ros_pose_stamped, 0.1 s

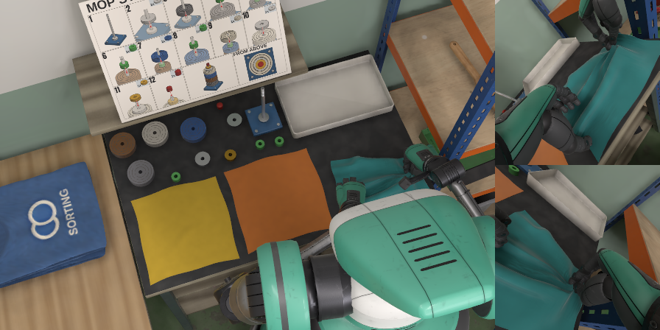R 412 -212 43, 0 0 -100, 98 20 0, 0, tips 11 46 121, 22 51 126, 4 58 125, -13 48 122, -28 49 109. L 344 -47 20, 9 -3 -100, -97 23 -10, 60, tips 15 -9 124, 21 -85 125, 4 -85 126, -12 -85 122, -28 -87 109. Base. Camera -261 254 1709, 41 -1 -91, -12 -99 -4
right_pose: {position: {x: 0.4121, y: -0.2119, z: 0.0429}, orientation: {x: -0.633, y: -0.774, z: 0.000, w: 0.000}}
right_gripper: {position: 0.0000}
right_thumb: {thumb_x: 0.0112, thumb_y: 0.0462, thumb_z: 0.1205}
right_index: {index_x: 0.0224, index_y: 0.0506, index_z: 0.1258}
right_middle: {middle_x: 0.0043, middle_y: 0.0578, middle_z: 0.1254}
right_ring: {ring_x: -0.0129, ring_y: 0.0475, ring_z: 0.1218}
right_little: {little_x: -0.0281, little_y: 0.0492, little_z: 0.1094}
left_pose: {position: {x: 0.3436, y: -0.0471, z: 0.0199}, orientation: {x: -0.618, y: 0.785, z: -0.040, w: 0.026}}
left_gripper: {position: 0.0602}
left_thumb: {thumb_x: 0.0149, thumb_y: -0.0094, thumb_z: 0.1242}
left_index: {index_x: 0.0212, index_y: -0.0846, index_z: 0.1254}
left_middle: {middle_x: 0.0042, middle_y: -0.0846, middle_z: 0.1255}
left_ring: {ring_x: -0.0125, ring_y: -0.0849, ring_z: 0.1220}
left_little: {little_x: -0.0275, little_y: -0.0869, little_z: 0.1091}
base: {forward: 0.0000, left: 0.0000, turn_left: 0.000}

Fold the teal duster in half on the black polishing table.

right_gripper: {position: 0.0001}
right_thumb: {thumb_x: 0.0193, thumb_y: 0.0716, thumb_z: 0.1063}
right_index: {index_x: 0.0184, index_y: 0.0274, index_z: 0.1137}
right_middle: {middle_x: 0.0042, middle_y: 0.0469, middle_z: 0.1205}
right_ring: {ring_x: -0.0128, ring_y: 0.0477, ring_z: 0.1217}
right_little: {little_x: -0.0280, little_y: 0.0491, little_z: 0.1094}
left_pose: {position: {x: 0.3437, y: -0.0471, z: 0.0177}, orientation: {x: -0.618, y: 0.785, z: -0.040, w: 0.026}}
left_gripper: {position: 0.0605}
left_thumb: {thumb_x: 0.0147, thumb_y: -0.0093, thumb_z: 0.1246}
left_index: {index_x: 0.0219, index_y: -0.0844, index_z: 0.1246}
left_middle: {middle_x: 0.0042, middle_y: -0.0847, middle_z: 0.1255}
left_ring: {ring_x: -0.0125, ring_y: -0.0851, ring_z: 0.1220}
left_little: {little_x: -0.0274, little_y: -0.0870, little_z: 0.1091}
base: {forward: -0.0001, left: -0.0001, turn_left: 0.000}
